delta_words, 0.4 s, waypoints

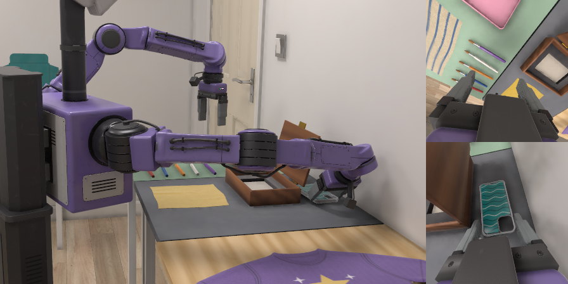R 335 481 1502, -23 67 71, 95 0 30, 75. L 5 327 1791, 0 100 0, 61 0 -79, 94. Base. Camera 508, 1 22 98, 100 -3 0

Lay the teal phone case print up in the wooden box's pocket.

R right 4 up 41 near 146 cw 12 close 8 L right 0 B500500500
